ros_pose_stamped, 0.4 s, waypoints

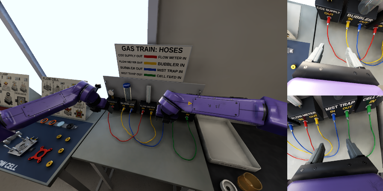R 514 -60 1015, 41 0 -91, -9 -100 -4, 70. L 545 297 1015, 42 -5 -91, -9 -100 1, 70. Base. Camera 137 11 1426, 82 10 -57, 12 -99 0
right_pose: {position: {x: 0.5141, y: -0.0605, z: 1.0149}, orientation: {x: -0.976, y: 0.049, z: -0.212, w: 0.009}}
right_gripper: {position: 0.0698}
left_pose: {position: {x: 0.5447, y: 0.2968, z: 1.0146}, orientation: {x: 0.976, y: -0.042, z: 0.215, w: 0.016}}
left_gripper: {position: 0.0702}
base: {forward: 0.0000, left: 0.0000, turn_left: 0.000}

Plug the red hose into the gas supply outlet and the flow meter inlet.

right_pose: {position: {x: 0.5004, y: -0.0797, z: 1.0248}, orientation: {x: -0.976, y: 0.048, z: -0.213, w: -0.011}}
left_pose: {position: {x: 0.5319, y: 0.2881, z: 1.0237}, orientation: {x: 0.976, y: -0.044, z: 0.213, w: 0.008}}
base: {forward: -0.0001, left: 0.0000, turn_left: 0.000}
